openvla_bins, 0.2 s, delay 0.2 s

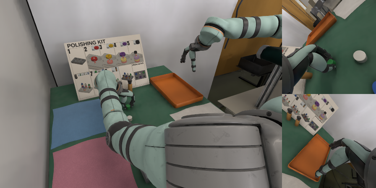R 215 -133 744, 0 82 58, -30 -55 78, 81, tips 13 -10 103, 18 89 104, 3 90 105. L -63 61 807, 0 81 58, -79 35 -49, 15, tips 13 -25 104, 18 -52 105, 3 -54 105. Base. Camera 532, 0 -82 -58

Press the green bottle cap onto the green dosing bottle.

128 128 128 128 128 128 255 128 128 128 128 128 128 128 128 128 129 119 120 128 128 128 0 128 128 128 128 128 128 128 128 128 128 128 128
